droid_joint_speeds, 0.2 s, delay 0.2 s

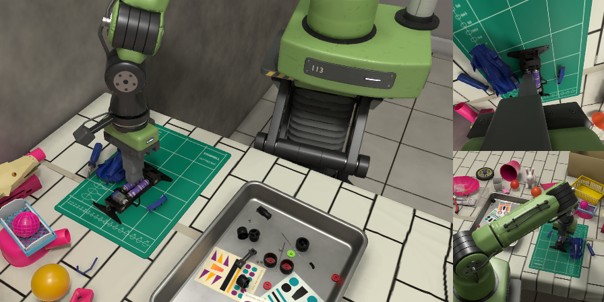R joints 60 75 40 84 36 15 136, 383 -309 33, 11 -3 -99, 32 95 0, 0. Torso joints 207. Camera 863 32 630, -69 -22 -69, -32 95 1

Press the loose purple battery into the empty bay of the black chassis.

[0.00, 0.00, 0.00, -0.01, 0.00, 0.00, 0.00, 1.00, 0.000]
